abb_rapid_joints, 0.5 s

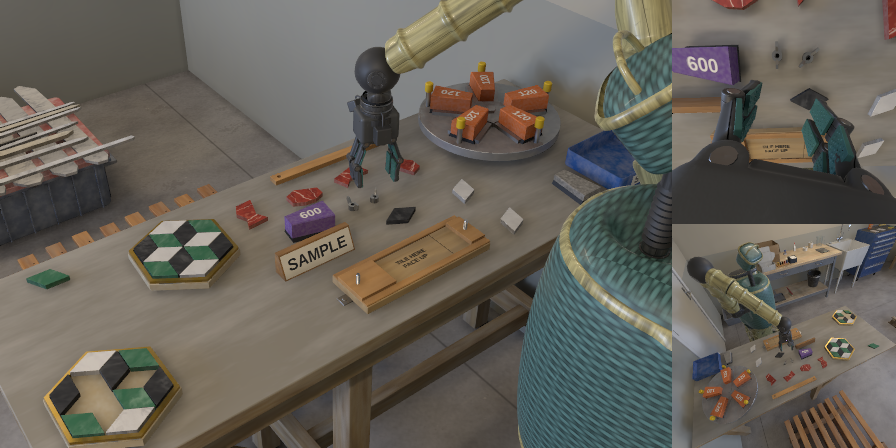R joints 154 13 27 112 -28 -52 69, 648 -82 125, -1 0 -100, -50 -87 0, 65. Torso joints 484. Base. Camera -204 955 1039, 53 -58 -62, -73 -68 0
MoveAbsJ [153.5,12.6,27.2,112.0,-28.0,-52.4,68.6], vmax, fine, tool0;
g_MoveTo 64.9;
Set_torso [484.2];
Set_base [0.0,0.0,0.0];

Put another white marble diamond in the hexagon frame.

MoveAbsJ [153.5,12.4,27.3,112.0,-28.0,-52.3,68.7], vmax, fine, tool0;
Set_base [-8.0,0.8,-12.3];
